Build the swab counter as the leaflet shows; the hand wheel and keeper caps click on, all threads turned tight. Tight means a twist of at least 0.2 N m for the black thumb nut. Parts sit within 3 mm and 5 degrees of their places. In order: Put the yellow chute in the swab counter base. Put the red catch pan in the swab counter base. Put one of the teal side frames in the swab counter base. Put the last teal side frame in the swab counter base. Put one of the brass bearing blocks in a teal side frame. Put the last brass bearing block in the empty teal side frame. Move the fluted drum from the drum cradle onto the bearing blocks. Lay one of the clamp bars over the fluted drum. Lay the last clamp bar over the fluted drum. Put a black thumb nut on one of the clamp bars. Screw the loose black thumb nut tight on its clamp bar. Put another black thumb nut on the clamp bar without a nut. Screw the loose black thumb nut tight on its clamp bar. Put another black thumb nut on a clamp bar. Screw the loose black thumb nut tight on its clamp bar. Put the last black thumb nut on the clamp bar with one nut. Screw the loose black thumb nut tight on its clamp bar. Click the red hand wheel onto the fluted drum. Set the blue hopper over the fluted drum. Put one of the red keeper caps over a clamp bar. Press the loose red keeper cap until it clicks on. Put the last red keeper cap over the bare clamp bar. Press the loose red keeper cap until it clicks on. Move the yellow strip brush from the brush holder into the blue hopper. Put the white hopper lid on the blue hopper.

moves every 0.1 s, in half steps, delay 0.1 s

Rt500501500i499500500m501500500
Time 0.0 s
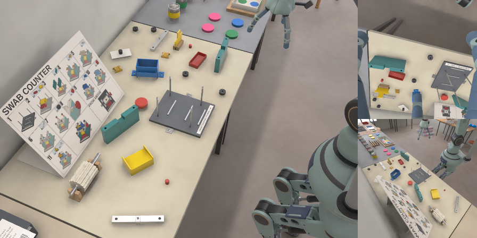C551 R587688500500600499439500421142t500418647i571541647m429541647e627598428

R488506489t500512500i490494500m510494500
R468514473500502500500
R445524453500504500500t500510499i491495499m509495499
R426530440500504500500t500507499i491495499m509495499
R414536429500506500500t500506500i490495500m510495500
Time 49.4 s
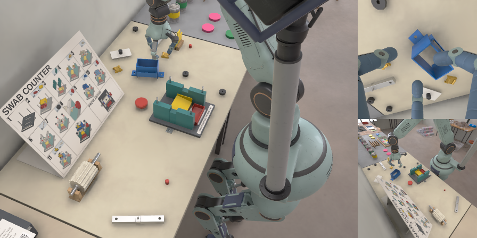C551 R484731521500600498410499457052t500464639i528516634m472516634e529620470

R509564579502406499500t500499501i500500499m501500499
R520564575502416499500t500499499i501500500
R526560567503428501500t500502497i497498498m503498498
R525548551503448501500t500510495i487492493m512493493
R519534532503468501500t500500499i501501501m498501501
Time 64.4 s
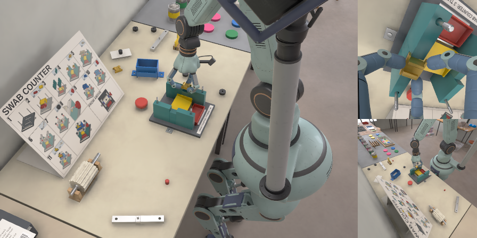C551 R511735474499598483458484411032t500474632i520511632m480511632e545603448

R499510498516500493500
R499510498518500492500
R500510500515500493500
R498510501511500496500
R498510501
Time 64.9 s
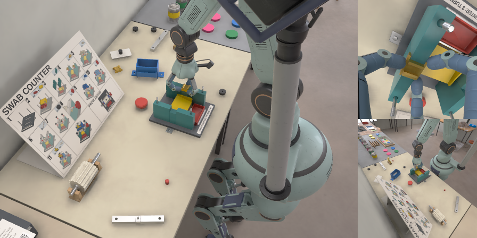C551 R511738475505600497458499409032t500474632i520511632m480511632e544603446

R500508500
hold
R500502500
hold
Ri495494496m503495498
Rt500505498i496495497m503496499
Rt500502499i498498499m501499499
Rt500499500i501501500m500501500
Rt500497500i503502500m498502500
Rt500495500i505503500m496502500
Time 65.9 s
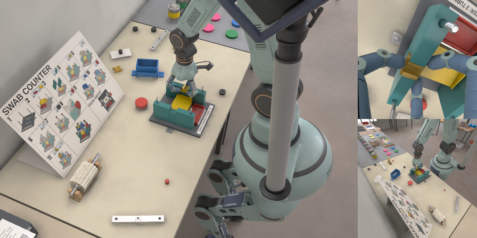C551 R511739475505600498458500409034t500472632i521512632m479511632e543603446

Rt500495501i506504500m493504500
Rt500498500m495503500
hold
R500496500
R500478500m500501500
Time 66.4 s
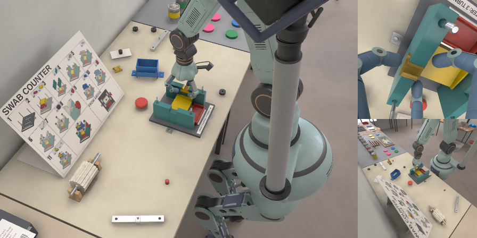C551 R511739475505600498458500409047t500468632i527516632m473515632e543603446

R496456501
R485442507502510499500
R470438512502524499500
R447454524502538499500
R423474535502550499500
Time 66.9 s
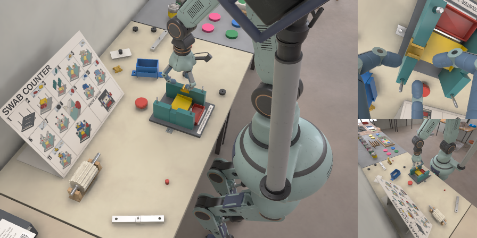C551 R506726477504600498447501415047t500468632i527516632m473516632e549600441

R406494547502564499500
R399510552503576501500
R401520557503584503500
R404524561503588503500
R408528568505590503500
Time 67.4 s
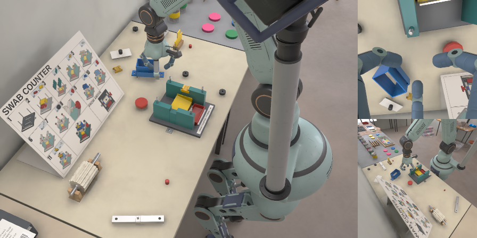C551 R480727490504600498405503468047t500468632i527516632m473516632e531611454

R413532570505588503500
R417534573503588503500
R420536572503586503500
R420538572503582503500
R419542568503576503500
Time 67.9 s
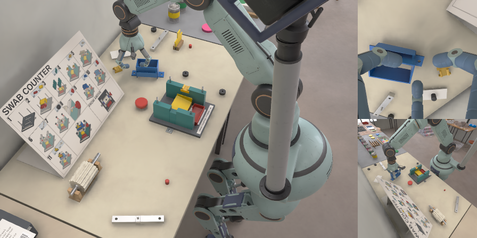C551 R457736510502600499413503549047t500468632i527516632m473516632e514632467

R424548563503568503500
R435554553501556504500
R457550535501538502500
R475544519503522501500
R488528508503510501500
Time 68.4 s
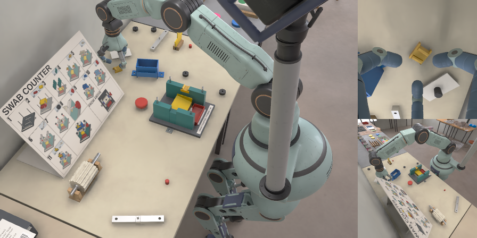C551 R440748523502600499448502585047t500468632i527516632m473516632e504656476

R497510503501504502500
hold
hold
R501516497
R503530497
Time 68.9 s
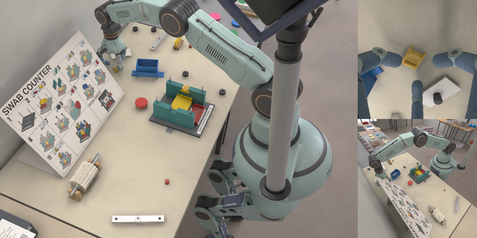C551 R439751524501600499451501587047t500468632i527516632m473516632e504657476

R501530497
R500520500
R500510500
hold
Ri500500501
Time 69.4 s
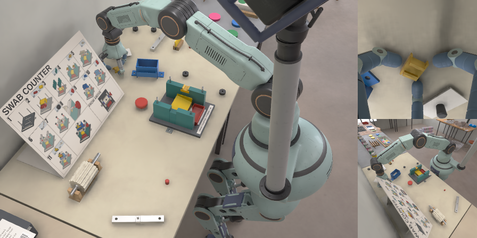C551 R439757523501600499451501587047t500468632i527516632m473516632e503660477

hold
Rt500504501i496498501m504498501
R500500500501500502500i496497500
Rt500503500i496497500m504498500
Rt500506500i496497500m504497500
Ri496498500m504497500
Ri495498500m504497500
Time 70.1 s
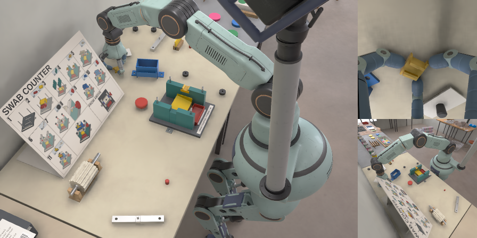C551 R439757523500600500451500587035t500474633i522513633m478513633e503659476

Rt500500499i498499499m502499499
Rt500502497i495497496m505497496
Rt500505496i492495494m508495494
R500498500
R502476499502502499500i494495497m507496497
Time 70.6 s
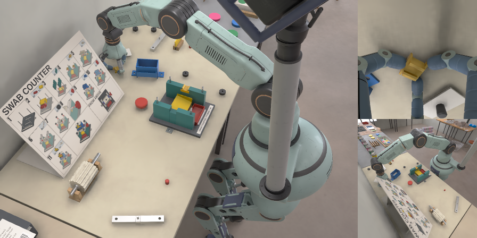C551 R439757523500600500451500587032t500474632i520512631m480512632e503659476

R507452496502504499500
R526436483503510501500
R547426470504516501500m506495496
R572432456504522501500
R587444444504526501500
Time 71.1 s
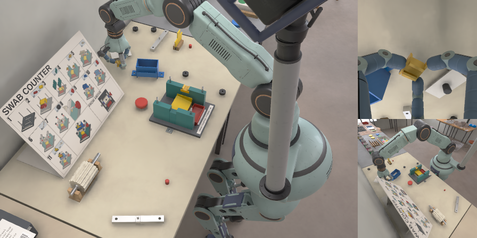C551 R447742519499600503459497591032t500474632i520512632m480512632e512637470

R596456439504530501500
R599462436507532502500
R598464432507532502500
R591462430505532503500
R583462420505534503500
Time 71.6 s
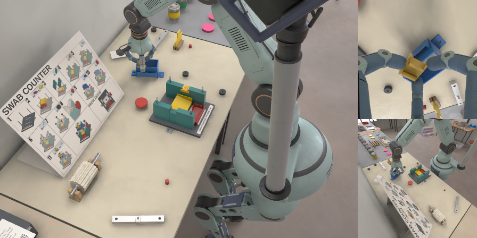C551 R473730501498599510487490599032t500474632i520512632m480512632e531611454

R574466411506534504500
R563478402506534504500i496495497m506495496
R552490395506532504500
R546500388506530504500
R543510387504528505500
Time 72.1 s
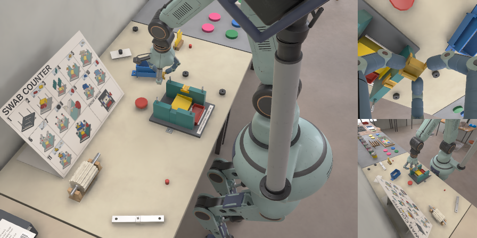C551 R491724476496598517518484597032t500474632i520511632m480512632e549599437

R541520394501526504500
R533526407501522504500
R522532432501514504500
R514534458501508502500
R507522483
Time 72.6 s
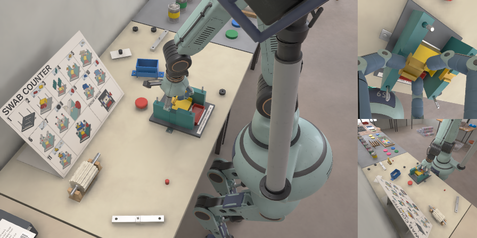C551 R501731452496598522537481591032t500474632i520511631m480512632e552598434

R501508496498502501500
hold
R500500500
hold
R498504501497498499500
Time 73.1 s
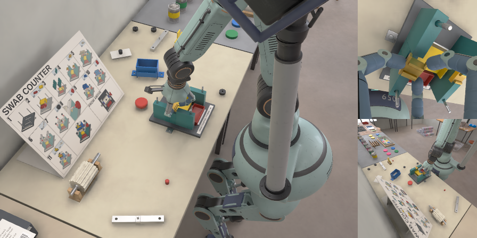C551 R501733451496598521538482591032t500474632i520511631m480512632e551598434

R499508503497496497500
R499508503t500507497i496495498m505494496
R501506502
R502504499
R502502499499500498500
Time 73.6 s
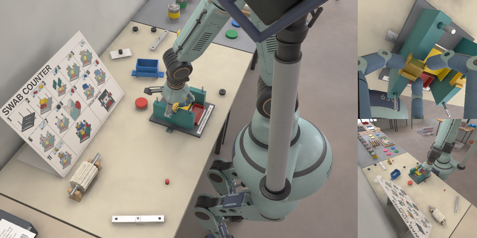C551 R501734451497598520536483592032t500474632i520511632m479511632e549599434

R500502500496502487500
R499502503491504478500
R499502503493502484500
R501502504496500493500
R503504503492500501500
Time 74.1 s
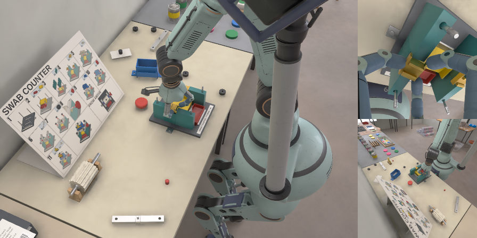C551 R502735451509598515536483592032t500474632i520511632m479511632e544601435

R501506502487500506500
R501508502484500507500
R501510502482500508500
R500512500485500507500
R500510500489500506500
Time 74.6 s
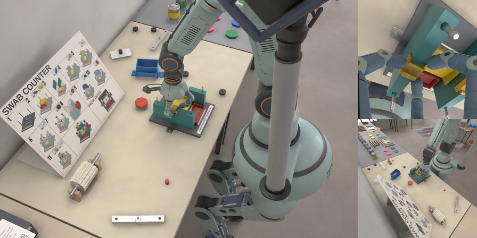C551 R502737451503600501536497593032t500474632i520511632m479511632e544601438

R500508500
R500508500
R500506500
hold
hold
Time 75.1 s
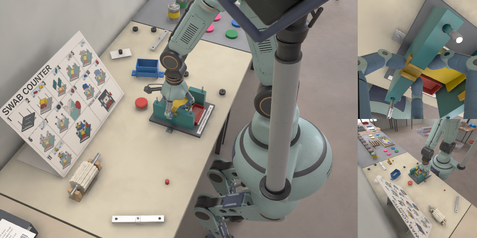C551 R502739451502600498536501593032t500474632i520511632m479511632e543602439

Rt500503498i498497498m503497498
R500500500t500501500i499500500m501500500
R500498500t500498500i502501500m498501500
R500494500t500496500i504502500m496502500
R500474500t500494501i509505503m491505503
R496450499t500489509i518511514m483510514
R485430499499498498500t500478514i522513514m480512514
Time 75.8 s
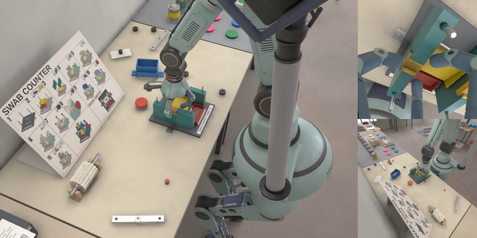C551 R501733451502600498536501593052t500466635i530516637m470517637e548600437

R472422499499494496500i516510509m484510509
R450432495498492494500t500489505m492505503
R429452487498490492500
R408476475495488491500
R402494463495486491500t500498500
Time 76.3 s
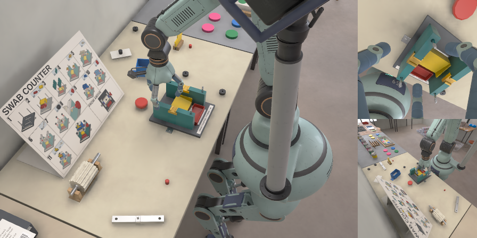C551 R486718448507600496529501596088t500448647i546526646m454526647e546600436

R409502441495484491500
R422506422493484492500t500499500
R431512411493482492500
R434518408493482492500
R435522410491484492500
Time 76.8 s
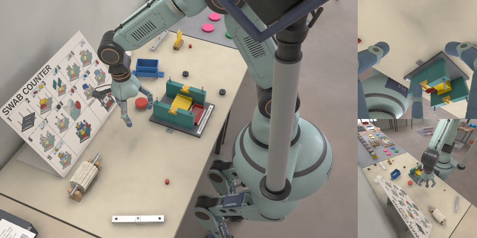C551 R464720427518598494513504599089t500447647i546526646m454526647e525610432

R434526412491484492500
R427528412491482492500
R424532415491484492500
R423534418491486492500
R425534424491486492500
